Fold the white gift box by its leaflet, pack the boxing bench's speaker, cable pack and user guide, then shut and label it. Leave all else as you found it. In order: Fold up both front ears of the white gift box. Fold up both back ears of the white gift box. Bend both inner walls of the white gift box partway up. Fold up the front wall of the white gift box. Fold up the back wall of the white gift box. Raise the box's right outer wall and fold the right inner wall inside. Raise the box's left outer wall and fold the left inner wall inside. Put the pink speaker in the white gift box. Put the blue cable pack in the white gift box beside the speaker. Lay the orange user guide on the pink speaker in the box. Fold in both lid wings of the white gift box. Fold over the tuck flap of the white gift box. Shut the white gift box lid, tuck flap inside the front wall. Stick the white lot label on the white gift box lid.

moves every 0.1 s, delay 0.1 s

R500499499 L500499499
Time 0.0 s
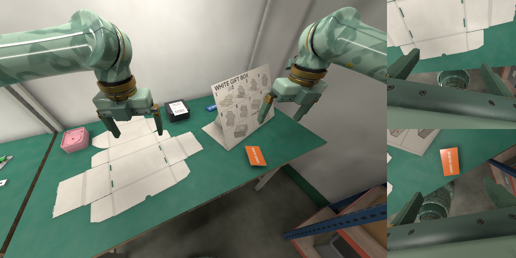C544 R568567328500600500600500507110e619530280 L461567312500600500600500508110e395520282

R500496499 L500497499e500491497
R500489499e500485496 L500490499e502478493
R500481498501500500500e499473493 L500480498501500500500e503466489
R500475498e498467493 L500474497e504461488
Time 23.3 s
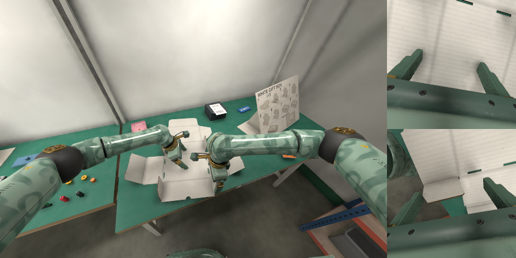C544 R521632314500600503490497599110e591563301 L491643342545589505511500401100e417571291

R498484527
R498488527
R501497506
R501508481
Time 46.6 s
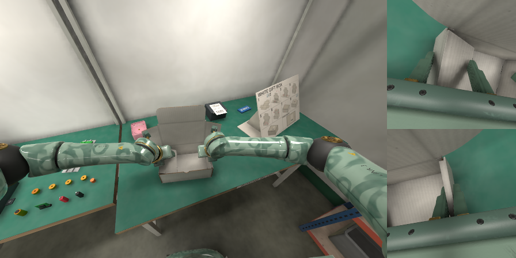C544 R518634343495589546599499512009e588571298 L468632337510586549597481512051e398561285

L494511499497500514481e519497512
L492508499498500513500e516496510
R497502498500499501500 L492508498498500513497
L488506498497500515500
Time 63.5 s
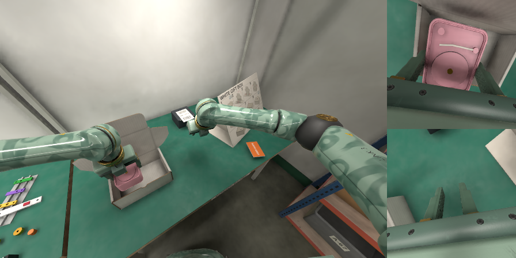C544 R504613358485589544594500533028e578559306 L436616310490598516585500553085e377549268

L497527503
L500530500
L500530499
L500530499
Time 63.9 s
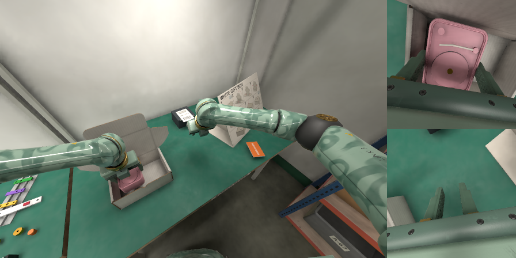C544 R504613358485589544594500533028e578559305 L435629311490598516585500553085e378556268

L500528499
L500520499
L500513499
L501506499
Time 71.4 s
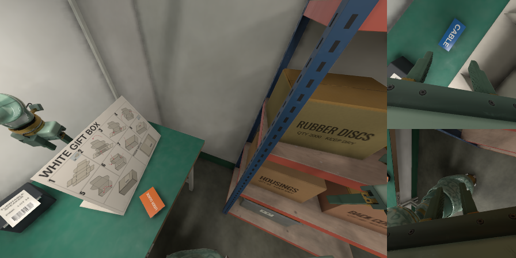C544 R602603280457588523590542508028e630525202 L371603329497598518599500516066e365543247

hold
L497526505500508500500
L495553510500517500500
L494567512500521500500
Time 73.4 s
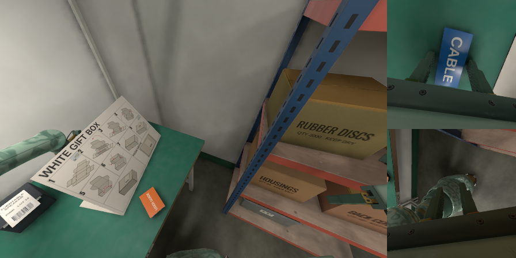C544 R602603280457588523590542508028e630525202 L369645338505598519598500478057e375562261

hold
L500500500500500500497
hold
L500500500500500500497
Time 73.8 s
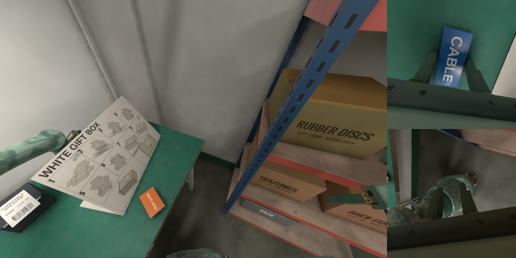C544 R602603280457588523590542508028e631525202 L369645337505598519598500478053e375562261

hold
L500499500500500500497
hold
L500500500500500500497
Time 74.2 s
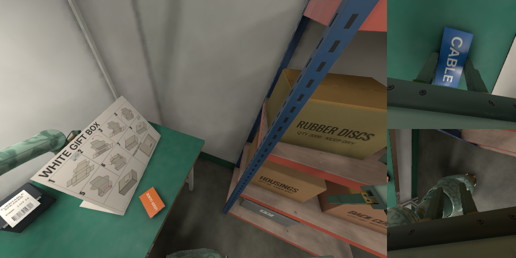C544 R602603280457588523590542508028e631525202 L369645338505598519598500478047e375562261

L500500499
hold
hold
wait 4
L502483502500499500500
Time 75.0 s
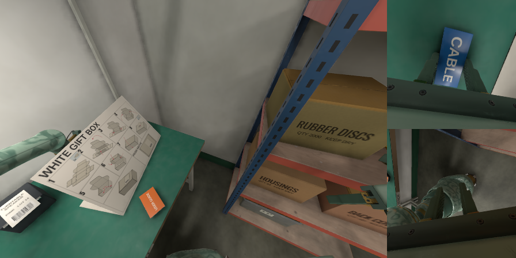C544 R602603280457588523590542508028e631525202 L369645337505598519598500478045e375562261

L505464504500498500500e492480497
L509448509500496500500
L514442512499495500500
L517438516498494500500
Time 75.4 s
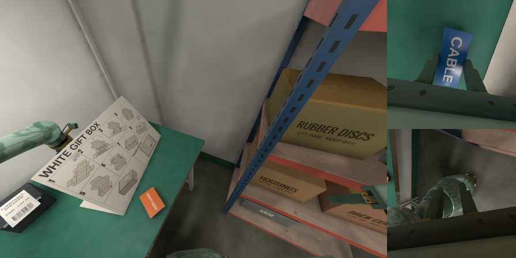C544 R602603280457588523590542508028e631525202 L372629340504598519598500482045e372553260

L517439516498493500500
L517438516499493500500
L516442515499494500500
L510463510
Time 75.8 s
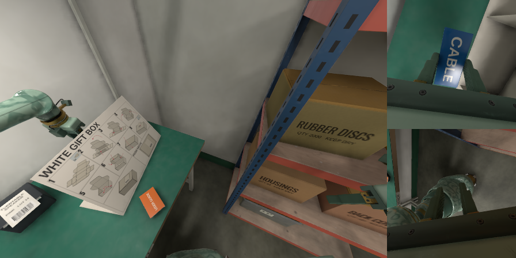C544 R602603280457588523590542508028e631525202 L379603347501598517600500492045e374544265

L504488504
hold
L500500499
hold
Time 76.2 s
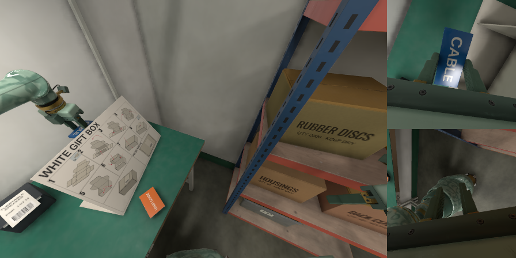C544 R602603280457588523590542508028e631525202 L381597348501599517600500493045e375542266

hold
hold
B498502505
B494504513
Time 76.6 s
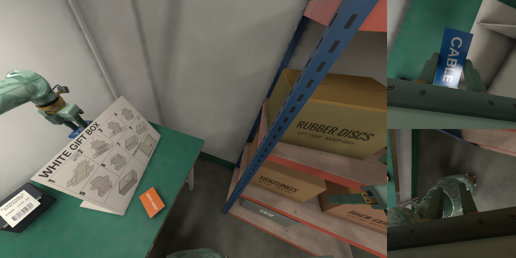C544 R602603280457588522590542508028e630525202 L381597348501599517600500493045e374542266

B490508523
B486511532
B483514540
B479516549
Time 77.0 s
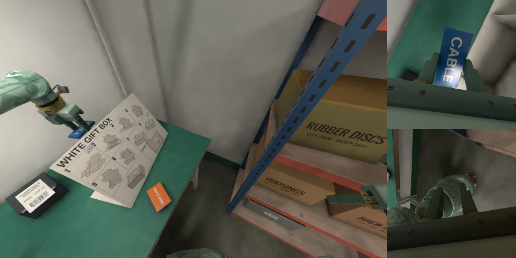C544 R602603280457588522590542508028e630525203 L381597348501599516600500493045e372542263

B475518556
B472520563
B469522570
B467524575
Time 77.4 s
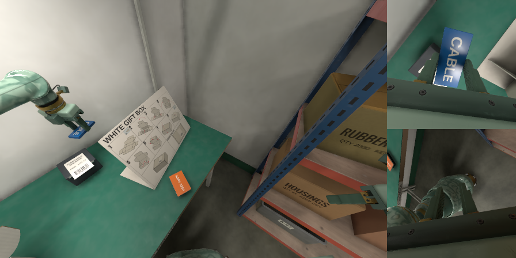C544 R602603280457588522590542508028e630525202 L381597348501599517600500493045e374542266

B465525579
B464525580
B463526582
B463526582
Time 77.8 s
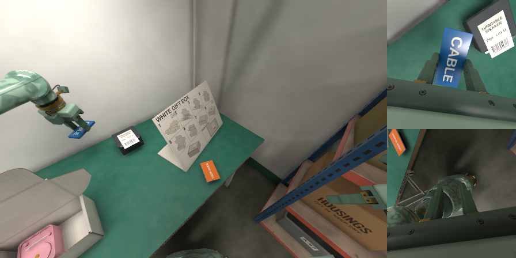C544 R602603280457588522590542508028e631525202 L381597348501599517600500493045e374542266

B464526582
B464526581
B465525579
B467523574
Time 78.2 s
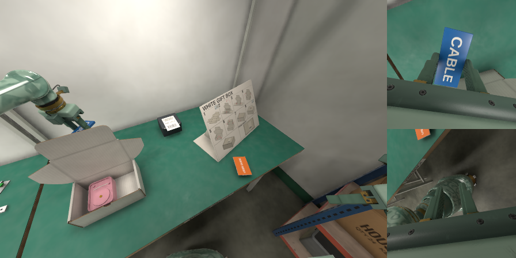C544 R602603280457588522590542508028e631525202 L381597348501599517600500493045e375542266

L501499500 B470522569
B472521563
B475519557
B478516550
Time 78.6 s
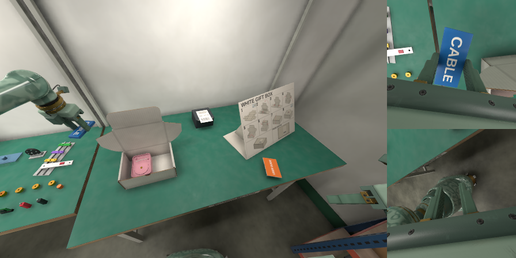C544 R602603280457588522590542508028e631525202 L381597348501599517600500493045e375543266

B482513541
B486511533
B490508523
B494505514
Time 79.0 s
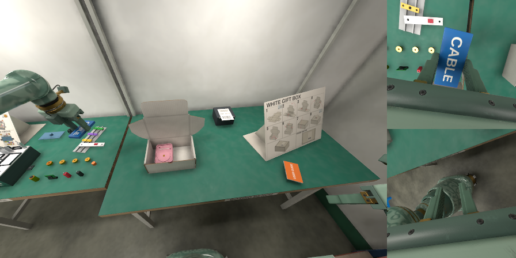C544 R602603280457588523590542508028e631525202 L381597348501599517600500493045e375543266

hold
hold
hold
hold
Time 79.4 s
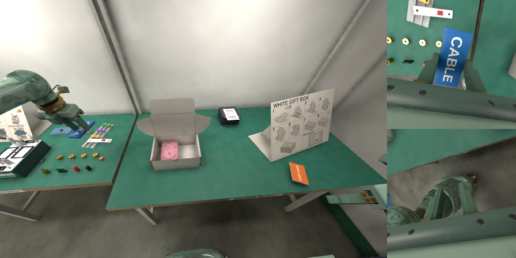C544 R602603280457588522590542508028e630525202 L381597348501599517600500493045e374543266

hold
R508514517496505495540 L526505496500499500500
R517528535492509490540 L553511493500498500500
R521535544490511488535 L566514493499497500500
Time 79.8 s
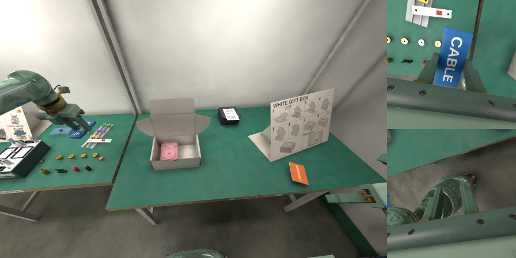C544 R606609287465592520593536500068e635526213 L392599347501599517600500495045e375543267

R521534544490511488500 L565513492499497500500
R520533543491511487500 L564513491499498500500
R520533543491512487500 L565513492499498500500
R520534543491512487500 L566513495499497500500
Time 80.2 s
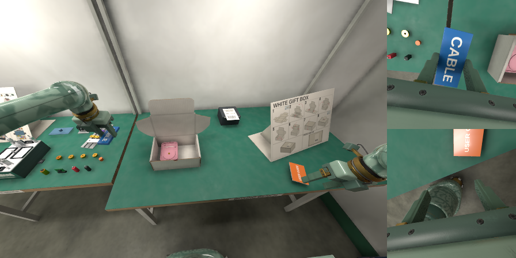C544 R613621303482598511596520483081e638537237 L416604344500599516600500498045e380545274

R519532539491511487500 L564511497
R516527532493508489500 L564511500500498499500e532501529
R511521523496506492500 L564511504500497499500
R506511512498504496500 L564510504
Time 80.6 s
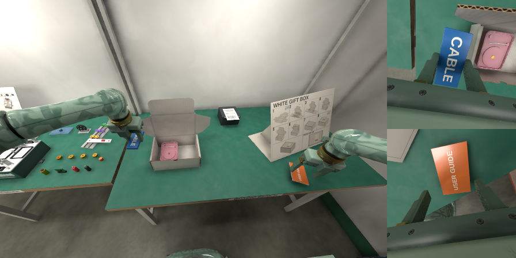C544 R621634318498600501595503468081e634549254 L443609343499599515600500502045e394546286

R502504504 L565511502500498500500
L565512501500497500500
L564512500500497500500
L564512500500498499500
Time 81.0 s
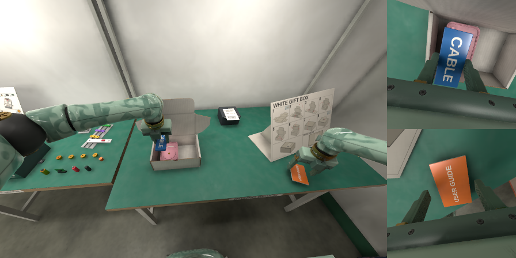C544 R621636320500600500594500465081e633550256 L475615344498599514600501507045e415549296

L559511500500498499500
L537507499
L513502499
L500500500
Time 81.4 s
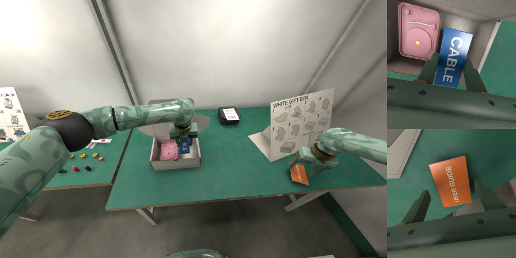C544 R621636320500600500594500466081e633550256 L491619344498599514600500509045e430551299

hold
hold
hold
R502506500500499500500 L502506506
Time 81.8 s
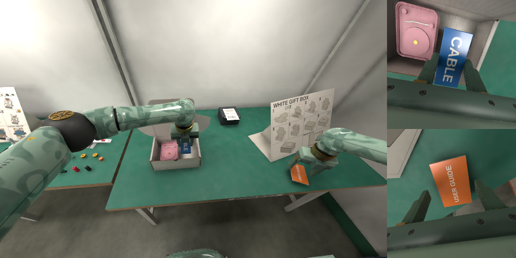C544 R621636320500600500594500466081e633550256 L491619344499599514600500509045e430551299

R504512500500499500497 L504513512
R503514500 L504522509
R501512499 L501527504
R500506499500500500497 L499530500
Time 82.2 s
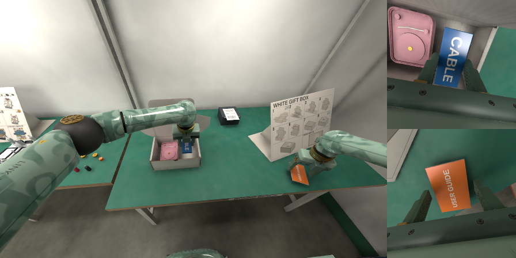C544 R622641320500600500594500466078e632552257 L492626347499599513600500509045e435557298

L499531499
R500499500501500500497 L500531499
L500529499
R500499499500500499497 L500523499
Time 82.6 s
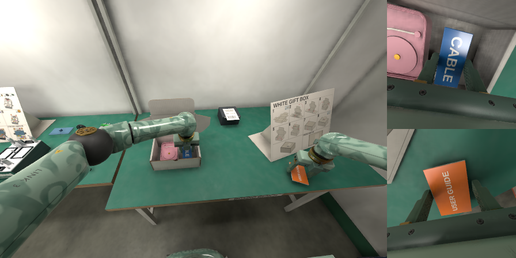C544 R623642320500600500594500466072e633552257 L492639347499599514600500509045e438565296

L500514500
R499500500500500500497 L499507500
R500500500 L499504500
R500500500500500500497
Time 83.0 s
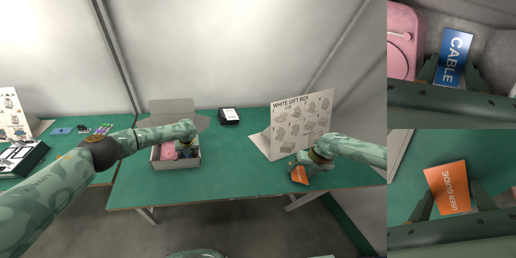C544 R623642320500600500594500466066e632552258 L493644348499599514600500509045e439567296

hold
R500500500500500500497
hold
R500499500500500500497 L500500500500500500500
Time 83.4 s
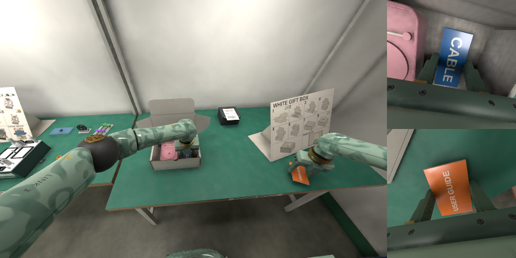C544 R623642320500600500594500466060e633552257 L493644348499599514600500509045e439567296

hold
hold
hold
R500500500
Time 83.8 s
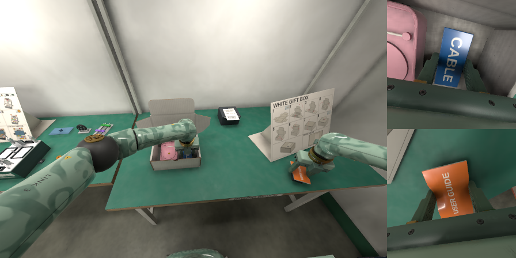C544 R623642320500600500594500466057e633552257 L493644347499599514600499508045e439567296

hold
hold
hold
L500499500500500500509
hold
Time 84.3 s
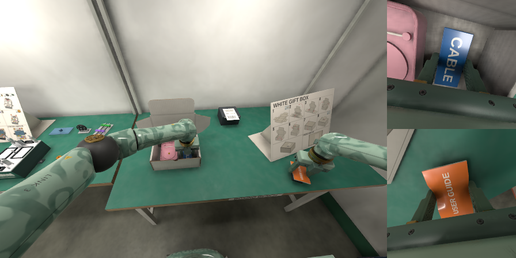C544 R623642320500600500594500466057e633552257 L493644347499599514600499508054e439567295

hold
L500500499
hold
R500499500500500500504 L500497500
L500482500
L500463500
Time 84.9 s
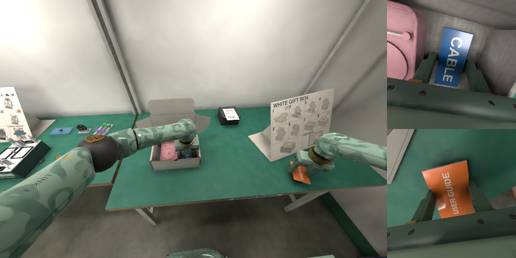C544 R623642320500600500594500466062e633552257 L493643347499599514600499509054e438565296

R500500499500500500497 L500453500
R500500499500500500503 L499452499500501500500
L487457496502507498500
L472465492504515495500
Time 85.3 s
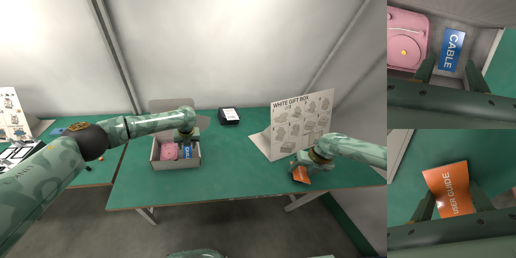C544 R623642320500600500594500466065e632552257 L492624347500599515600499507054e430555298

L456475490507523493500
R499498499500500500506 L447486488509528492497
L443492491510531492500
L442491496510532491497
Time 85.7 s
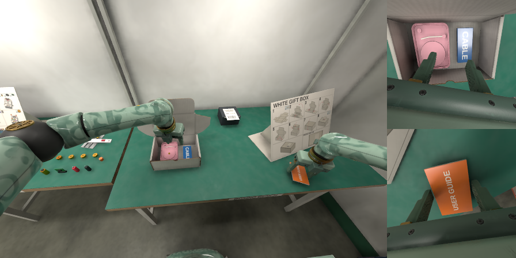C544 R623642320500600500594500466071e633552257 L474615343517596523595490472051e400556288

R500500500 L443490502510531491500
L444490506510531491497
L444489509510531492500
L445488511510531492497
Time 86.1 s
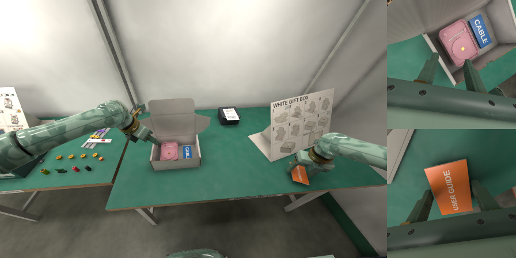C544 R623642320500600500594500466071e633552257 L446610345543587523567487427045e382558272

L447486515510531492500
L451486519510531492497
L474486525510530492500
L500487531510528492497
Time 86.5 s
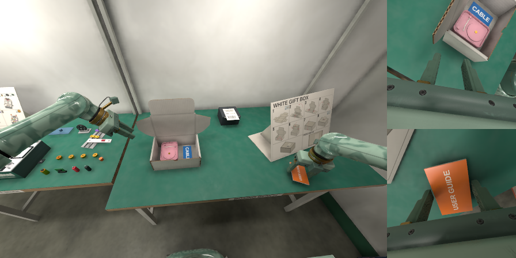C544 R623642320500600500594500466071e633552257 L427604354561578512527493404039e385559275

L513490525508520495500
L510495512504510498497
hold
L500499499500500501497
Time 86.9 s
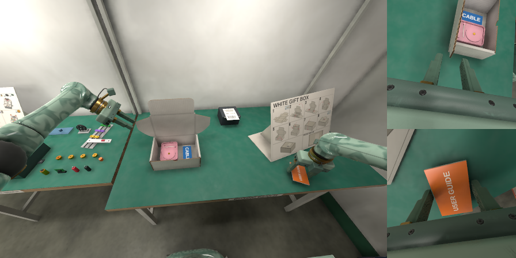C544 R623642320500600500594500466071e632552257 L430602360567574505509499400033e395558284

L501499500
L501500500500500500497
L501500500
hold
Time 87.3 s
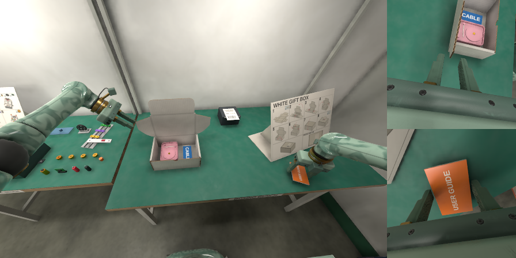C544 R623642320500600500594500466071e632552257 L430602360567574505509499400027e395558284

hold
R501500500500500500497
R501501500500501500496
hold
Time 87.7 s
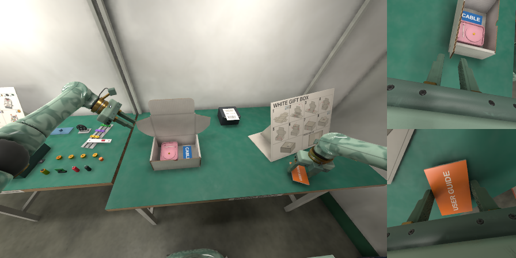C544 R623642320500600500594500466067e632553257 L431602360567574505509499400027e395558284

R500500500500500500497
hold
R500499500500500500497
hold
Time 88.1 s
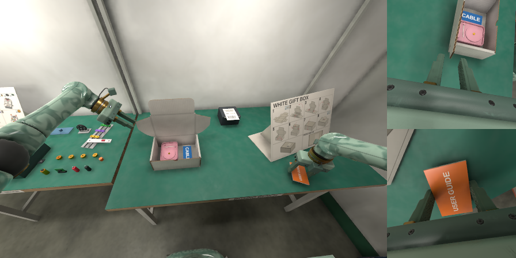C544 R623642320500600500594500466061e632553257 L431602360567574505509499400027e395558284

R500500499500500500497
hold
hold
R500499500
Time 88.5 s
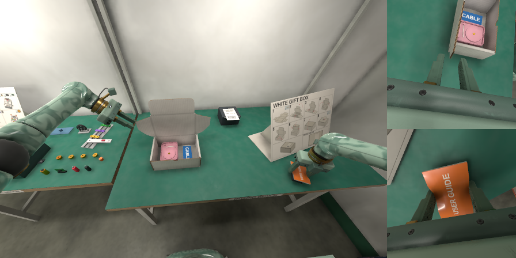C544 R623642320500600500594500466058e632553257 L431602360567574505509499400027e395558284

hold
hold
hold
R500493500
R500487499
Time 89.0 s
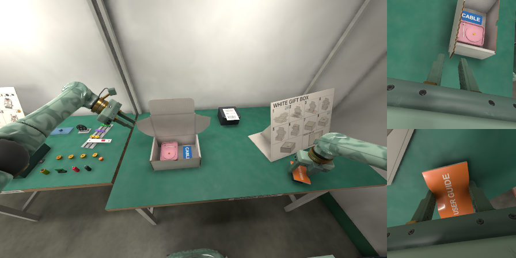C544 R623640320500600500594500466058e633552257 L431602360567574505509499400027e395558284

R500489499
hold
hold
hold
hold
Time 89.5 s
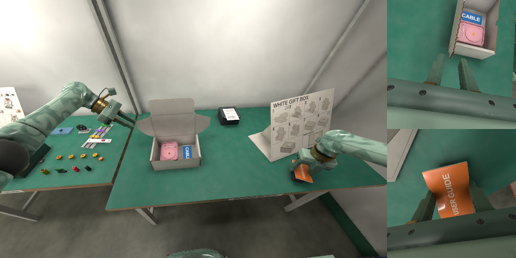C544 R623639320500600500594500466058e633551256 L431602360567574505509499400027e395558284

R499483500501499500500
R495466500501498500500
R481459502500497500500
R465463504499496500500
